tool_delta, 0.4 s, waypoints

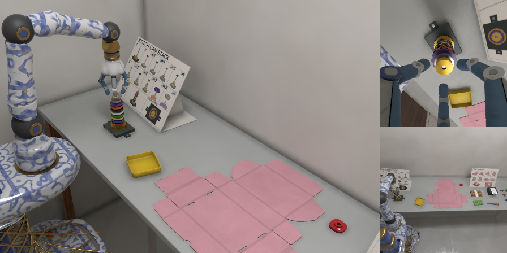R -285 764 1431, 0 100 0, 94 0 -34, 49, tips 0 -33 147, 28 16 147, -28 16 146. Base. Camera 1719, 1 54 84, 100 -2 0

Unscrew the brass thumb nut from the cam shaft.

R505499514500500547474t500514496i484491495m516491495
